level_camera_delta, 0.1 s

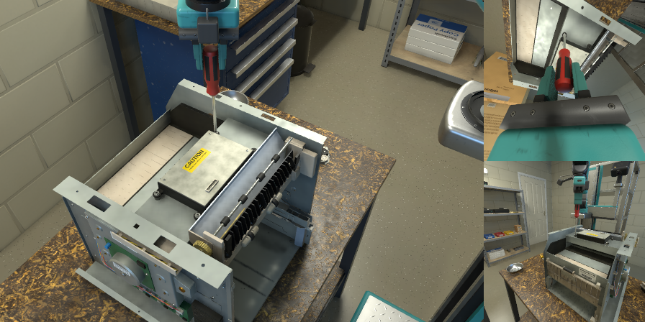R -53 447 655, -1 100 0, 100 1 2, 27. Camera 941, 0 73 68, 100 0 0

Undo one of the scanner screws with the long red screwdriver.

R501506500501442500490
